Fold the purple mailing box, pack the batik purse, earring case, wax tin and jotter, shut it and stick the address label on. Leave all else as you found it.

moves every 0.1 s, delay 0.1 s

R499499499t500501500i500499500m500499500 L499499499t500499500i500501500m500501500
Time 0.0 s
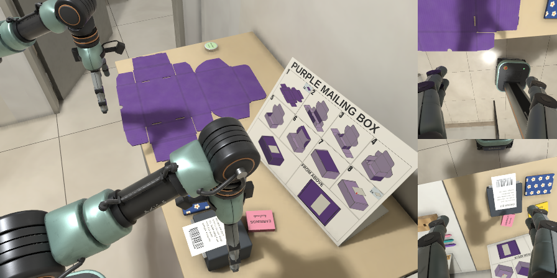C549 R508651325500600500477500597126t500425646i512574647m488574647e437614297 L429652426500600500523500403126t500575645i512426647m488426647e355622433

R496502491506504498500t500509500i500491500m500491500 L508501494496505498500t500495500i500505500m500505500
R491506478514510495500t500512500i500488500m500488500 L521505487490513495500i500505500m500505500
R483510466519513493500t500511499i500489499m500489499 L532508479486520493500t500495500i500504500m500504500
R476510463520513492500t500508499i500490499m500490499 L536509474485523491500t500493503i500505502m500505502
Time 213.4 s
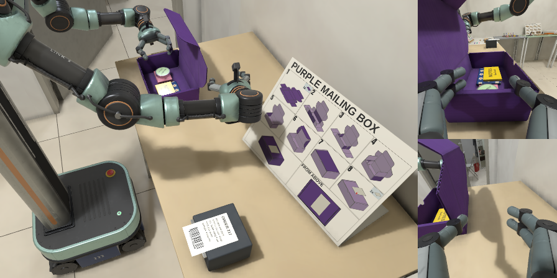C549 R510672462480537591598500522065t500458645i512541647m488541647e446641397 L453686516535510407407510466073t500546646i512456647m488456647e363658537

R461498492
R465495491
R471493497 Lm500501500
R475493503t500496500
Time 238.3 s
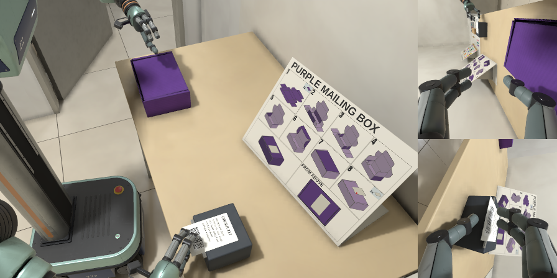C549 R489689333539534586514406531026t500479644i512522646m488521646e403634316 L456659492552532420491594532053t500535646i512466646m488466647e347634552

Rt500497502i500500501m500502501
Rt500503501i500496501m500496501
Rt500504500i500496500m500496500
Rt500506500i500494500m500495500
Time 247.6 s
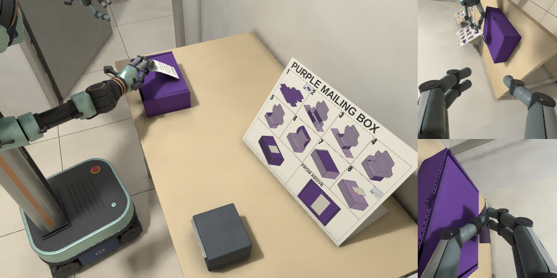C549 R450674480543519588525404509000t500495644i512506646m488506646e361652382 L405659546580532448479594525053t500535646i512466646m488466647e282634556

R496507498495500515500
R497507498495500515500
R499506498495500514500
R500505499495500514500
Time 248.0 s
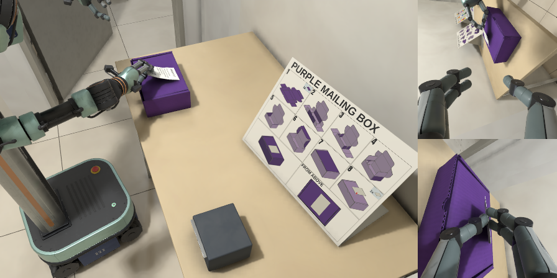C549 R449678480538534586544412515000t500495644i512506646m488506646e364653382 L405659546580531448479594525053t500535646i512466646m488466647e282634556

R500504499495500514500
R500504500496500514500
R500505500495500515500
R502506500495500516500t500520489i500483491m500483491
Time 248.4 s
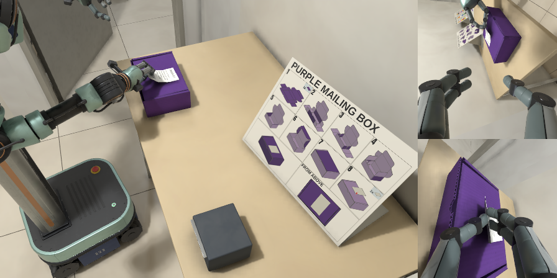C549 R449681480529547583563425521000t500495644i512506646m488506646e369655382 L405659546580531448479594525053t500535646i512466646m488466647e282634556

R506502501494500516500t500507497i500494498m500494498
R509499502494500516500t500499500i500501500m500501500
R510497502495500516500t500498500i500502500m500502500
R510497502495500517500t500500499i500499499m500499499
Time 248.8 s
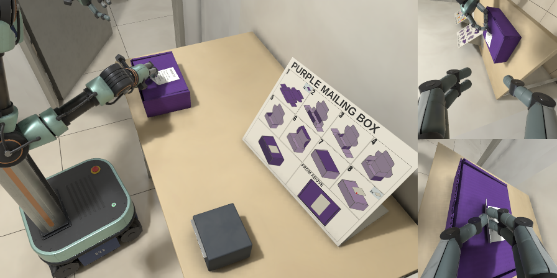C549 R451682480518558579577441526000t500493644i512507646m488507646e381658384 L405659546580531448479594525053t500535646i512466646m488466647e282634556

R510497502494500516500t500499500i500501500m500500499
R511497502494500516500t500496500i500504500m500504500
R510497503495500516500t500485501i500515500m500515500
R510497502495500516500t500473500i500522500m500522500
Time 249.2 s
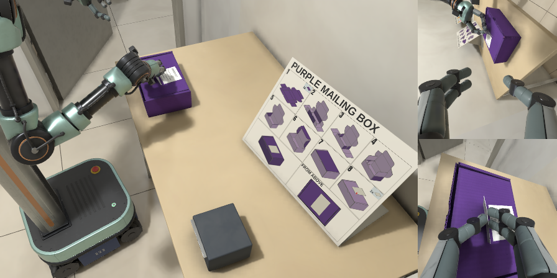C549 R455681481502567574589465530007t500488644i512512646m488512646e395660388 L405659546580531448479594525053t500535646i512466646m488466647e282634556

R506500501495500515500t500464499i500526500m500526500
R503502501495500513500t500482500i500502500m500502500
R501503501495500513500t500487499i500502500m500503500
R501503500495500513500t500486499i500508500m500508501
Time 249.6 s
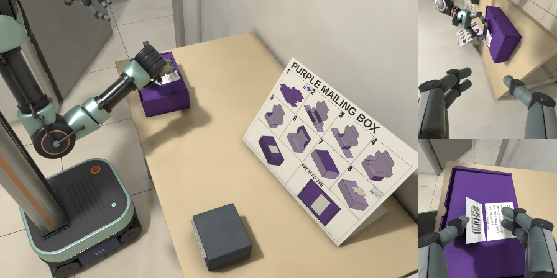C549 R457682482489571570594484531051t500460644i512529647m488528646e404660394 L406659546580532448479594525053t500535646i512466646m488466647e282634556

R501504500496500513500t500483498i500515500m500515500
R501504500496500513500t500491499i500509500m500509500
R498503499497500508500t500490499i500511500m500511500
R495503497t500493500i500507500m500511501
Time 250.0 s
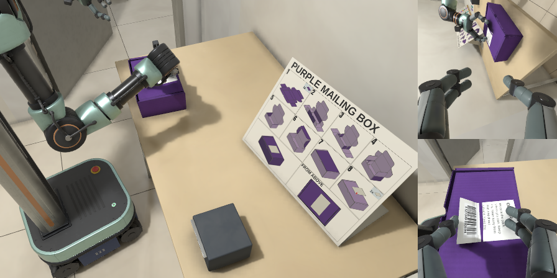C549 R458683482477572566595502532073t500448643i512540647m488537646e409659398 L405659546580531448479594525053t500535646i512466646m488466647e282634556

R492503496t500488500i500510500m500519501
R493503496t500498502i500503500m500516501
R494504497t500500502i500509500m500522499
R496504498t500503502m500521498
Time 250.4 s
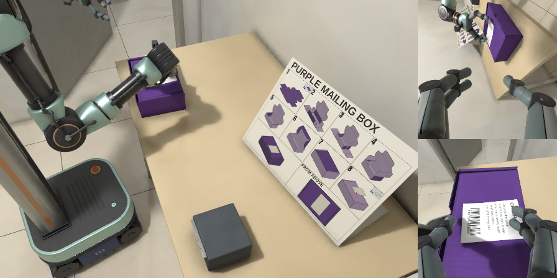C549 R455682481476572565595502532091t500440644i512549647m488547647e407660396 L405659546580531448479595525053t500535646i512466646m488466647e282634556

R498504498499500502500t500502501m500521498
R500502499t500511501i500496500m500502500
R501497499501500497500t500510500i500490500m500489501
R502492499503500491500t500511500i500489500m500487501
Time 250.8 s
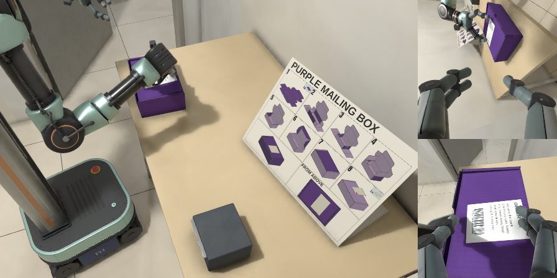C549 R454682481477572565595501532087t500449646i512550647m488557646e407660396 L405659546580531448479594525053t500535646i512466646m488466647e282634556

R501492499504500489500t500507499i500489499m500488500
R499495499503500491500t500504500i500489500m500489500
R499499499503500492500t500503500i500488500m500489500
R499500499503500493500t500505500i500488500m500488500
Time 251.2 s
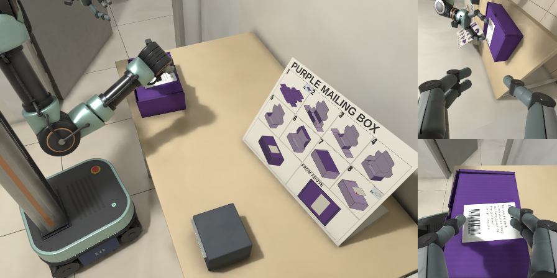C549 R455680481486572568594489532068t500455646i512538647m488543647e403660393 L405659546580531448479594525053t500535646i512466646m488466647e282634556

R499501499503500493500t500507500i500488500m500488500
R499501499502500493500t500511500i500488500m500488500
R500503499502500495500t500512500i500488500m500488500
R499506499501500498500t500512500i500495500m500488500
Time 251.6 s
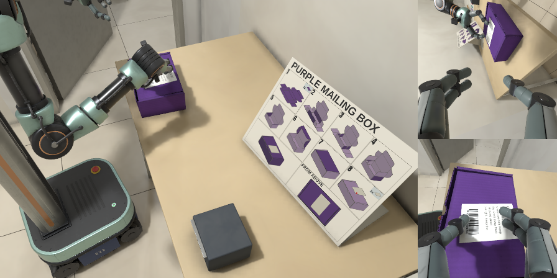C549 R455681481493570571592478531044t500465646i512524647m488529647e400660391 L405659546580531448479594525053t500535646i512466646m488466647e282634556

R500507499t500512500i500496500m500494500
R500506499t500511500m500494500
R500505499t500507498i500492498m500494498
R499504499t500503500i500499500m500497500
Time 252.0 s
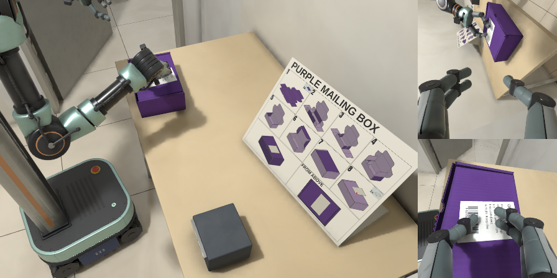C549 R455684481493570571592477531022t500479646i512518647m488519647e399660391 L405659546580531448479594525053t500535646i512466646m488466647e282634556

R499503499t500508497i500494498m500494498
R499501499t500511497i500493498m500492498
R499491499t500509497i500494498
R499481499t500494503i500505502m500501501
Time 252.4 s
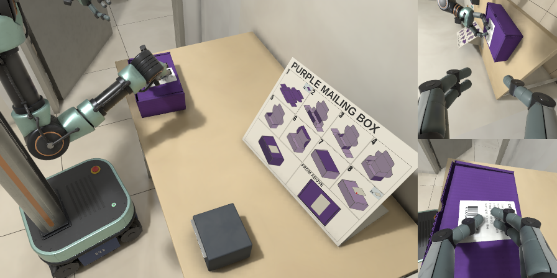C549 R455684481493570571592477531007t500489642i512511645m488515645e399660391 L405659546580531448479594525053t500535646i512466646m488466647e282634556

R499500499t500491503
hold
hold
hold
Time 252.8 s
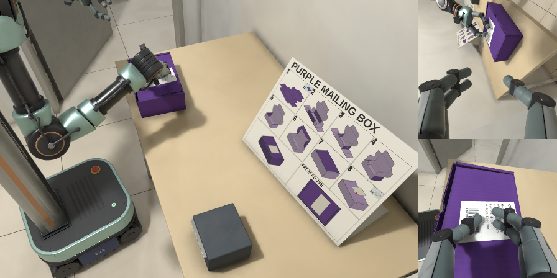C549 R455684481493570571592478531018t500482645i512517647m488517647e398660390 L405659546580531448479594525053t500535646i512466646m488466647e282634556

Ri500501500
R500499499
R500493499
R500484500 L498499499
R499483500
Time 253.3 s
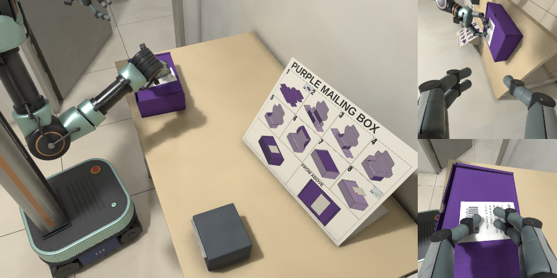C549 R455681481493570571592477531019t500481645i512518647m488517647e400660390 L405659546580531448479594525053t500535646i512466646m488466647e282634556

hold
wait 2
R500499499
hold
R501499499 L499500500
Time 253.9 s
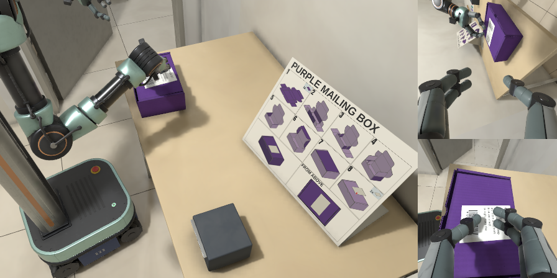C549 R455679481493570571592477531019t500481645i512518647m488517647e401660390 L405659546580531448479594525053t500535646i512466646m488466647e282634556

hold
hold
hold
R493508497500502498500
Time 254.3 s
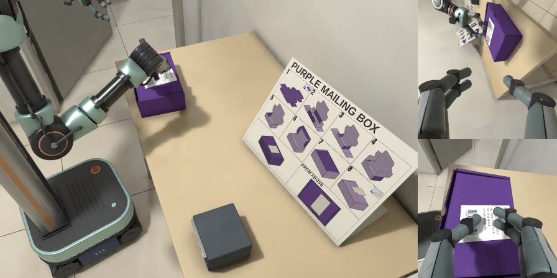C549 R455679481493570571592477531019t500481645i512518647m488517647e401660390 L405660546580531448479594525053t500535646i512466646m488466647e282634556

R487516496501505497500
R489515497
R495509498
R500506499500500499500
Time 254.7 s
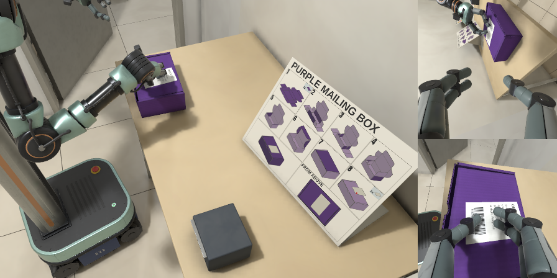C549 R452684480498569572593475527019t500481645i512518647m488517647e393660389 L405659546580531448479594525053t500535646i512466646m488466647e282634556

R500506499
R501506499500500499500
Rt500499501
Rt500498502
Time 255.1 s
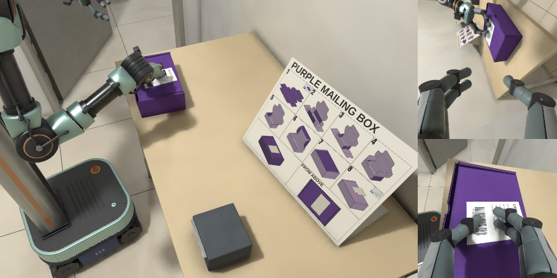C549 R451684480499569573593474527018t500483644i512518647m488518647e392660389 L404659546580531448479595525053t500535646i512466646m488466647e282634556

hold
hold
Rt500497502
R502503499t500496502
R502491499498500501500
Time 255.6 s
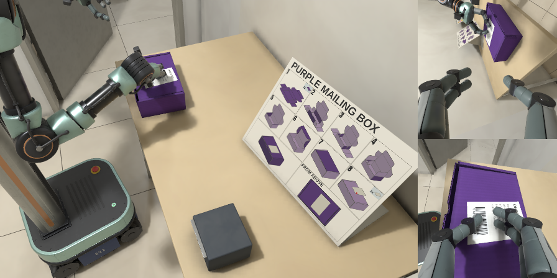C549 R451684480499569573593474527017t500483645i512518647m488518647e393660389 L405659546580531448479595525053t500535646i512466646m488466647e282634556

R503479495496501502500t500491502i500504500m500503500 Lt500504500i500496500m500496500
R510475474489502497500t500485500i500512500m500512500 Lt500513500i500487500m500488500
R518481449480504490500t500481499i500520500m500520500 Lt500519500i500481500m500481500
R522490437476504486500t500478499i500525500m500525500
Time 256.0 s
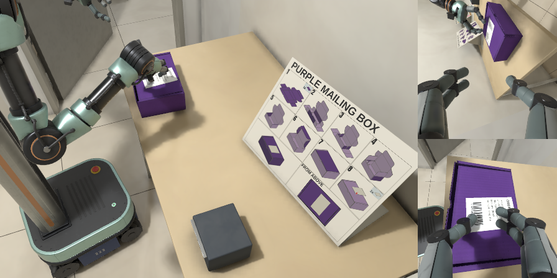C549 R456677471504579561593474528044t500468646i512528647m488528647e402656380 L405660546580531448479595525075t500547646i512455647m488455647e282634556

R523495434475504484500t500477499i500526499m500526499 Li500491500
R524498438476503483500i500518499m500518499
R524498442477502482500
R524499446477501481500
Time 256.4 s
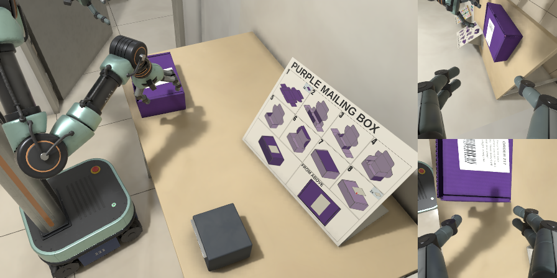C549 R466676444526591531587464534090t500446645i512553646m488553646e413639358 L405659546580531448479594525091t500555646i512446647m488446647e282634556

R523499450478500481500
R522500456480499481500
R520499463483497482500
R512499477489498488500
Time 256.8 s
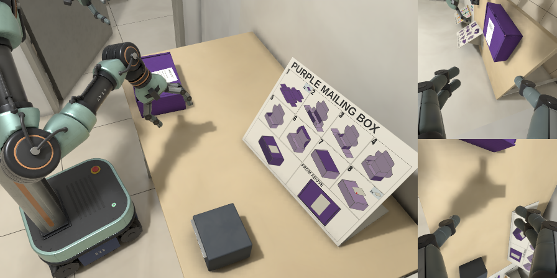C549 R477676424552585504573453549092t500445645i512554646m488554646e414628349 L405659546580531448479594525092t500555646i512446647m488446647e282634556

hold
hold
hold
hold
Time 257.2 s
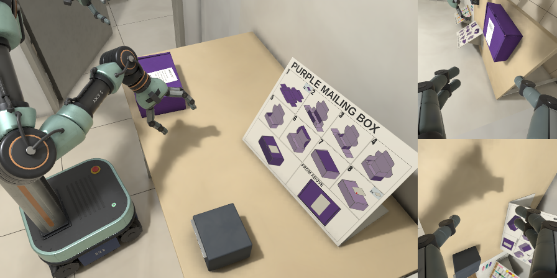C549 R477676423553584503573452550092t500445645i512554646m488554646e414627349 L405659546580531448479594525092t500555646i512446647m488446647e282634556

hold
R499500499
R499501500
hold
hold
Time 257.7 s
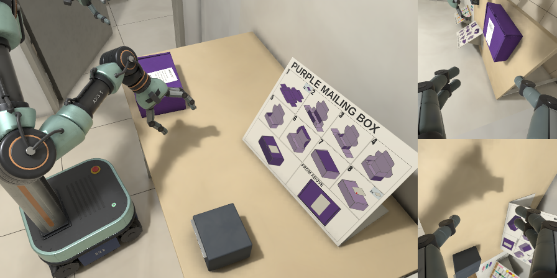C549 R477676423553584503573452550092t500445645i512554646m488554646e413629350 L405659546580532448479594525092t500555646i512446647m488446647e282634556

R499499499
hold
hold
hold
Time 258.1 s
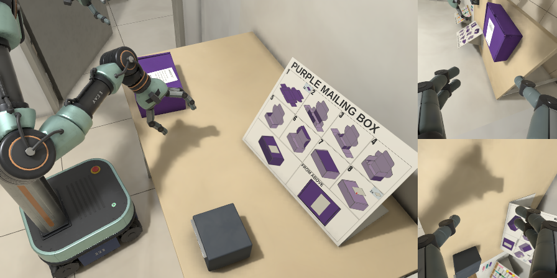C549 R477676423553584503573452550092t500445645i512554646m488554646e413628349 L405660546580532448479594525092t500555646i512446647m488446647e282634556

hold
hold
hold
hold
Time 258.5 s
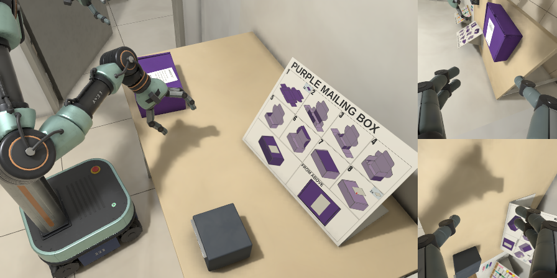C549 R477676423553584503573453550092t500445645i512554646m488554646e413628349 L405660546580531448479594525092t500555646i512446647m488446647e282634556

hold
hold
hold
hold
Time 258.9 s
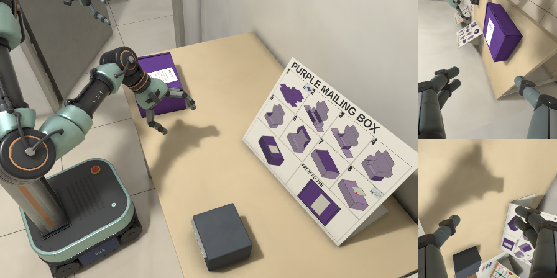C549 R477676423553584503573453550092t500445645i512554646m488554646e413628349 L405660546580531448479594525092t500555646i512446647m488446647e282634556

done
